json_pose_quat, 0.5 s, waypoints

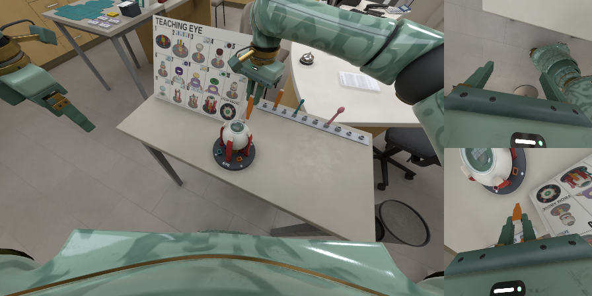R 538 -81 159, -1 1 -100, 66 75 0, 17. L 382 360 221, -1 0 -100, -42 -91 0, 96. Base. Camera 158 3 478, 52 2 -86, 4 -100 0
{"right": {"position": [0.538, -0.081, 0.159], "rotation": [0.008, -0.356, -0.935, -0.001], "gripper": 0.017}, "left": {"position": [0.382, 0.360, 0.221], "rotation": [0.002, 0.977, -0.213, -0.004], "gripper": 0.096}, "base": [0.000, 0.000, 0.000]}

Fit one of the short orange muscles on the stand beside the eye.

{"right": {"position": [0.525, -0.014, 0.156], "rotation": [0.007, 0.092, -0.996, 0.001], "gripper": 0.000}, "left": {"position": [0.383, 0.360, 0.220]}}
